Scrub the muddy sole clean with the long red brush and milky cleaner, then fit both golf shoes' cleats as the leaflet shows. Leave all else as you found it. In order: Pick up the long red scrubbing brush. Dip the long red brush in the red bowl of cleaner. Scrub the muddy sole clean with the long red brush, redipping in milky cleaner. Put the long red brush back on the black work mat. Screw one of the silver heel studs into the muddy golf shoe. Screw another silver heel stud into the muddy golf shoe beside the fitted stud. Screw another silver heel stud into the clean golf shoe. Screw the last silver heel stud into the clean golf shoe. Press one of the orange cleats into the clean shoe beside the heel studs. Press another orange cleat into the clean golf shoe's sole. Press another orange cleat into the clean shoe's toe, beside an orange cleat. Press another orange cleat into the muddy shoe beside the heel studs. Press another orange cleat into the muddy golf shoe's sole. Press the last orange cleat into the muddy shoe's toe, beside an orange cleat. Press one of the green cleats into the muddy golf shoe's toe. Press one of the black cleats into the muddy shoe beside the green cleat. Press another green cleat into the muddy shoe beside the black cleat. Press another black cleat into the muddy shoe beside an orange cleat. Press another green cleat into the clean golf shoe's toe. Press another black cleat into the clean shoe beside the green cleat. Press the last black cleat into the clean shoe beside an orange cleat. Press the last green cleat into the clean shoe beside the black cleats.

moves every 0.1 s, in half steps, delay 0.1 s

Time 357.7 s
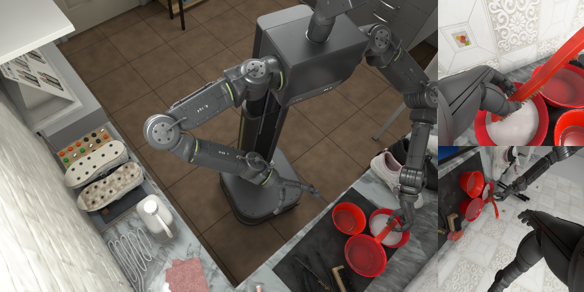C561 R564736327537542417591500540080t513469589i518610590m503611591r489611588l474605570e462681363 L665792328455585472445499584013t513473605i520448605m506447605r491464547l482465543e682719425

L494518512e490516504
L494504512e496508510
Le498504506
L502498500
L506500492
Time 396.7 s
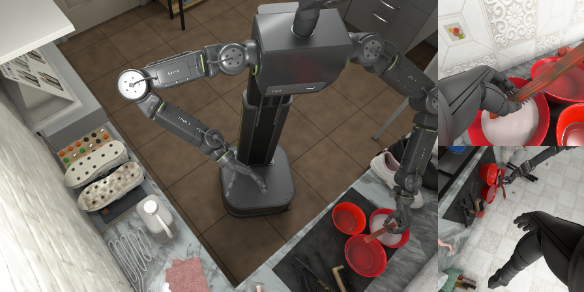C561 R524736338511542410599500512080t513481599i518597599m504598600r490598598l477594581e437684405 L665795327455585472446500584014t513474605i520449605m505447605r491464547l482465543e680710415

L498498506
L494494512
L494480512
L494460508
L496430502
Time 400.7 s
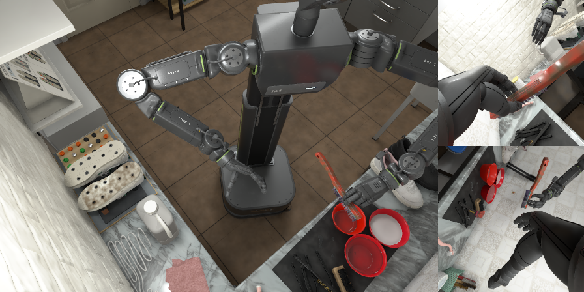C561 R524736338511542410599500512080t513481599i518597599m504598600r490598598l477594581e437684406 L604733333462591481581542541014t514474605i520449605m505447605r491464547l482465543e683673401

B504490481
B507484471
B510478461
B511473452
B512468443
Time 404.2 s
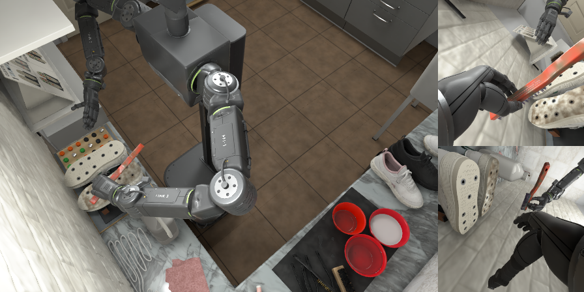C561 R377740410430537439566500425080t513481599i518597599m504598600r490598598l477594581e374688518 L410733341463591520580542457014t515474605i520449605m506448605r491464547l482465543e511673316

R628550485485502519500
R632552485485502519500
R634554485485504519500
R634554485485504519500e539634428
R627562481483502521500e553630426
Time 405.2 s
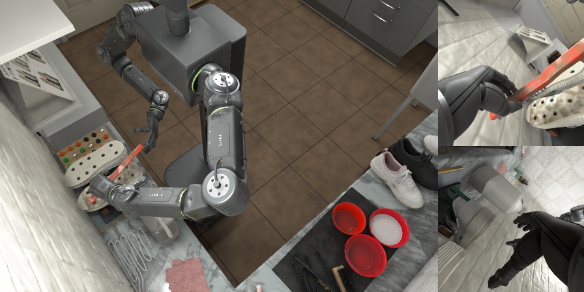C561 R425768399422502437563500422080t513481599i518597599m504598600r490598598l477594581e391737489 L406737344470593519579536450014t515474605i520449605m506448605r491464547l482465543e502671315

R544614440490500512500 L423552541481530471500
R530606435492498512500 L422552545479532471500
R493576432494498508500e548528440 L422552545479532471500
R459540429 L426556543479530471500
R435512434 L435566538481526475500
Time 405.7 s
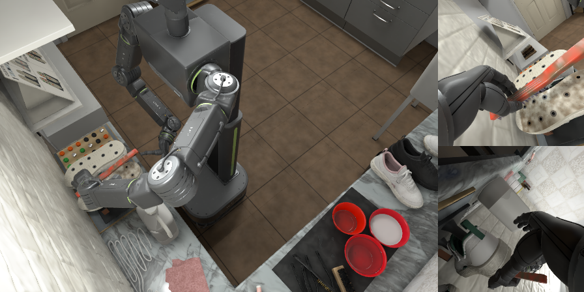C561 R428787384423492437563500423080t513481599i518597599m504598600r490598598l477594581e404746474 L391749352494599510570511429014t515474605i520449605m506448605r491464547l482465543e469668323

R430500443 L449576532485520481500
R442496456 L469582519
R461494467 L488582510
R481496483 L500566504
L504546502498500500500
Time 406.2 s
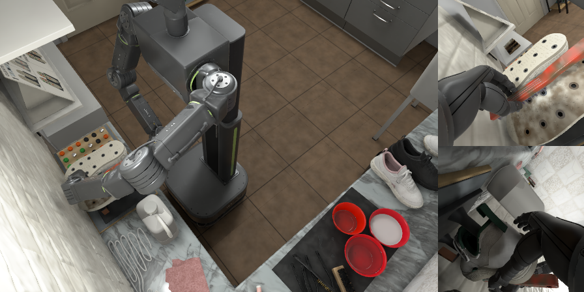C561 R417787375423493437563500423080t513481599i518597599m504598600r490598598l477594581e400744470 L384766355504600504564501423014t515474605i520449605m506448605r491464547l482465543e455679332

L504524500
hold
L502502502
Rt500506503i500497502m500498502r500497502l500493505
Rt500512505i500492505m500492505r500491505l500488508
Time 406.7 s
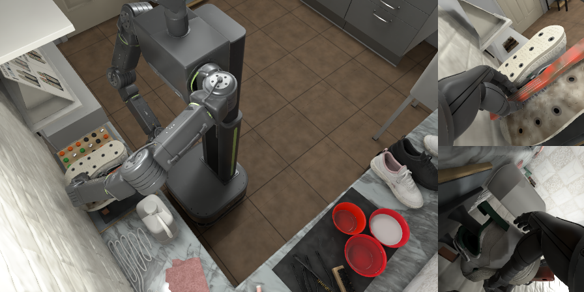C561 R416787375423493437563500423080t513482600i518597600m504597601r490598598l477593582e400744470 L384769355504600503564500423014t515474605i520449605m506448605r491464547l482465543e455682332

Rt500515505i500488506m500488505r500487504l500486508
Rt500514503i500486504m500487503r500487503
Ri500487502m500488501r500489501l500491504
Rt500494498i500489500m500488500r500488500
Rt500490497i500498500m500501500r500495500l500501500
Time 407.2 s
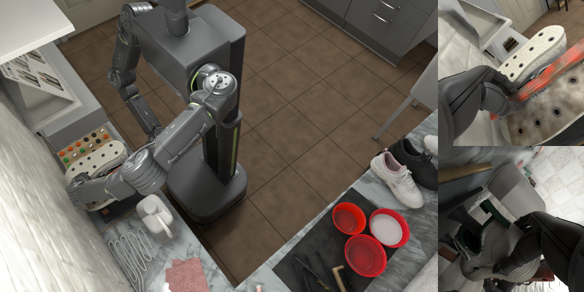C561 R417787375423493437563500423071t513496604i518578605m504581605r490581602l476577591e400744470 L384769355504600503564500423014t515474605i520449605m506448605r491464547l482465543e455682332

R500498500t500505501i499498501m500501500r500499500
Rt500526504i499488501m500495500r500496500l500499500
Rt501538503i499481500m500489499l500498501
Rr500495500l500499500
Rt501534500i500482498m500488499r500494500l500496501
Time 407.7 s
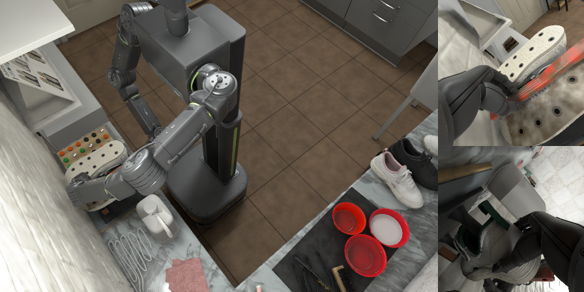C561 R416787375423493437563500423065t514499606i517574606m504579605r489579602l476577591e400744470 L384769355504600503564500423014t515474605i520449605m506448605r491464547l482465543e455682332

R502498500500500500500t500534499l501498501
Rm500489499l500498501
R500500500m500490499l501499500
Rt499535499
hold
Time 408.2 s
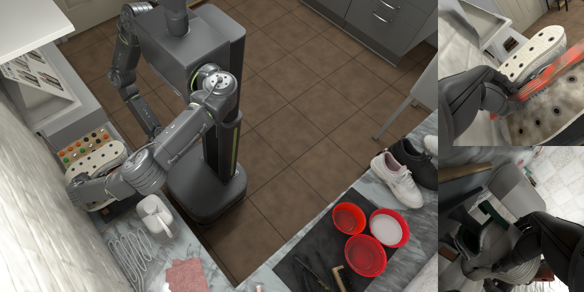C561 R416787375423493437563500422065t514498606i517574606m504578605r489578602l477575592e400744470 L384769355504600503564500423014t515474605i520449605m506448605r491464547l482465543e455682332

hold
Rt499534499r501494500l500498501 L483500485
L450504454500500502500
L458506458
Rt498534499l500499500 L508504498
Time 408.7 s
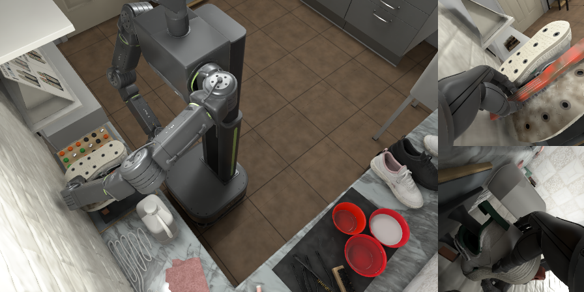C561 R416787375423493437563500422065t514498606i517573606m504578605r490578602l477575592e400744470 L379770351504600504563501422014t517474605i520448606m506448605r491464547l482465543e452687336

L561498536
L594498562
L572496545
L510500500
L448504452
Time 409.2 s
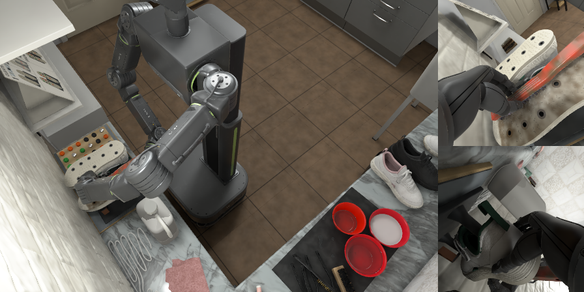C561 R417787375423493437563500422065t514497605i517573606m504577605r490578602l476575592e400744470 L390769357503600503564500423014t515474605i520448605m506447605r491464547l482465543e458680329

L413508423
L440506444
Rt497534499m500491499l501500500 L504502496
L560496540
L592496565
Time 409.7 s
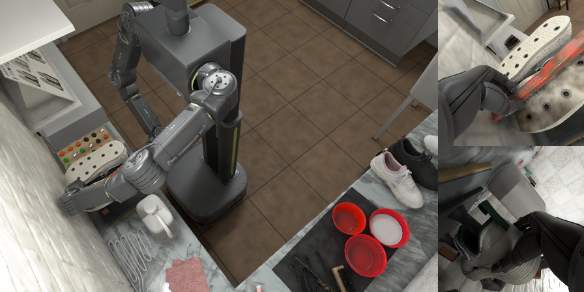C561 R417787375423493437563500423065t514498605i517573606m504577605r490578602l477575592e400744470 L383770351503600503564500423014t516474605i520448605m506447605r491464547l482465543e455685333

L572496551
L512502504
L450506454
L411508423
L438508444
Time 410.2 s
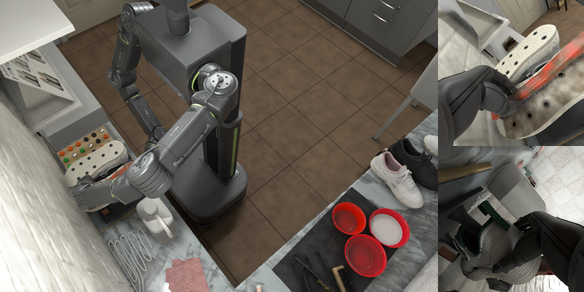C561 R417787375423493437563500423065t513498605i518573606m504577605r490578602l477576591e400744470 L384770350503600504563501423014t516474605i520448605m505447605r491464547l482465543e456685332

L502502496t498477491
L560498540
L500500500502500500500
R500500500
hold
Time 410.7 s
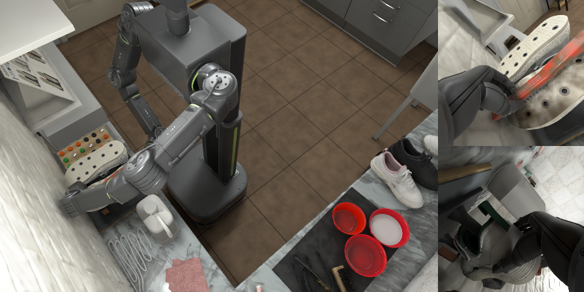C561 R417787375423493437563500423065t513498605i518573606m504577605r490578602l477576591e400744470 L381771348504600505563501422014t517474605i520448605m506448605r491464547l482465543e454688334

R500498500
Lt496477491
L512500510498500500500
L541498532496500500500
L572496557
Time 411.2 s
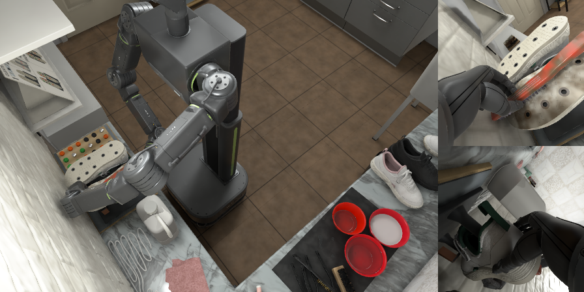C561 R417787375423493437563500423065t513498605i518573606m504577605r490578602l477576591e400744470 L383771349504600504563500423014t514474605i520448605m505447605r491464547l482465543e455686333

L597496574498500500500
L578496557
L516502507
L454506458t503476491i498511496m499512495
L413508427
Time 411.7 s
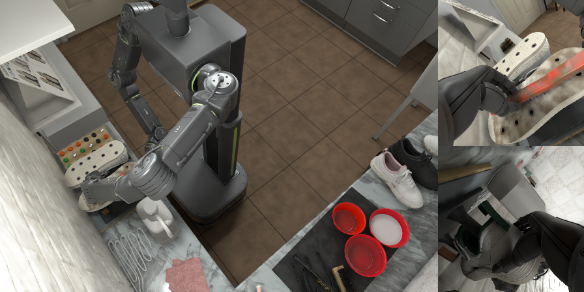C561 R417787375423493437563500423065t513498605i518573606m504577605r490578602l477576591e400744470 L392770355504600503563500423014t512474605i519449605m506446606r491464547l482465543e460680328

L432506443
L494502492
L556498542
Rt498533500l499500500 L595496570
L578496557
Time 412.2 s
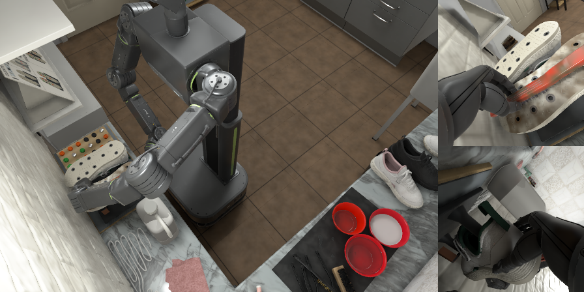C561 R417787375423493437563500423065t513498605i518573606m504577605r490578602l477576591e400744470 L391770354504600503563500423014t513474605i519449605m505447605r491464547l482465543e460681328

L516502509
L454506460
L413510427
L432508441
L494502492
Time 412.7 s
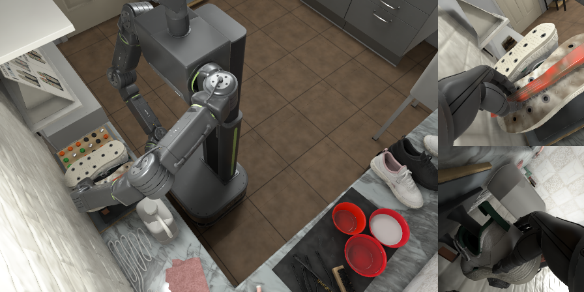C561 R417787375423493437563500423065t513497605i518573606m504577605r490578602l476576591e400744470 L385771348505600503563500422014t513474605i519449605m505447605r491464547l482465543e457686332

L556498542
L595496572
L578498557t503476491
L518502509
L454506458
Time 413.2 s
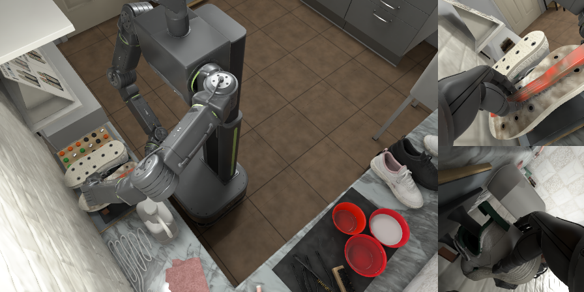C561 R417787375423493437563500423065t513497605i518573606m504577605r490578602l476576591e400744470 L396770356504600503563500423014t513474605i519449605m505447605r491464547l482465543e463679327

L415510427
L432508441
Rt499532500r500494501l501500500 L494502492
L554498542
L595496572
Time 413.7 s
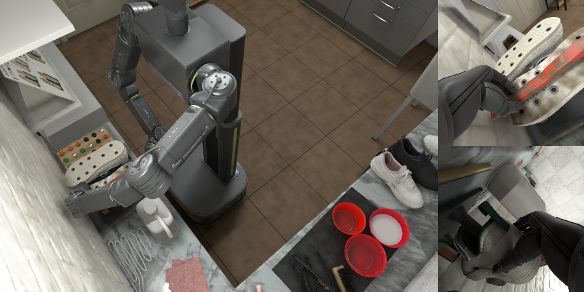C561 R417787375423493437563500423065t513498605i518573606m504578605r490578602l477577591e400744470 L388770349504600503563500423014t514474605i519449605m505448605r491464547l482465543e459684329

L578496557
L518502509
L454508460
L413510427
L430508441
